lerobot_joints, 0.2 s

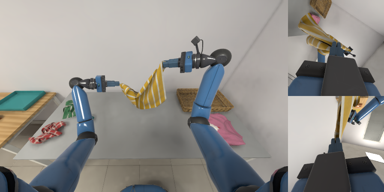R joints 13 55 109 77 -102 147, 591 -111 1441, 35 90 -25, -92 28 -28, 2. L joints 19 41 94 85 -99 62, 629 171 1293, 27 -95 -18, 33 -8 94, 2. Torso joints 717. Base. Head 0 42. Camera 114 0 1650, 74 0 -67, 0 -100 0
{"right_j1.pos": 12.6, "right_j2.pos": 55.1, "right_j3.pos": 108.7, "right_j4.pos": 77.4, "right_j5.pos": -101.7, "right_j6.pos": 146.7, "right_grip.pos": 2, "left_j1.pos": 18.9, "left_j2.pos": 41.3, "left_j3.pos": 94.0, "left_j4.pos": 85.0, "left_j5.pos": -99.4, "left_j6.pos": 61.6, "left_grip.pos": 2, "t1.pos": 717.0, "forward.pos": 0.0, "left.pos": 0.0, "turn_left.pos": 0.0, "pan.pos": 0.0, "tilt.pos": 42.0}

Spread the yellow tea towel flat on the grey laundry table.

{"right_j1.pos": 12.5, "right_j2.pos": 55.5, "right_j3.pos": 108.6, "right_j4.pos": 77.4, "right_j5.pos": -101.9, "right_j6.pos": 147.1, "right_grip.pos": 0, "left_j1.pos": 18.9, "left_j2.pos": 41.4, "left_j3.pos": 93.7, "left_j4.pos": 85.1, "left_j5.pos": -99.6, "left_j6.pos": 61.6, "left_grip.pos": 0, "t1.pos": 717.0, "forward.pos": -0.1, "left.pos": -0.1, "turn_left.pos": 0.0, "pan.pos": 0.0, "tilt.pos": 42.2}
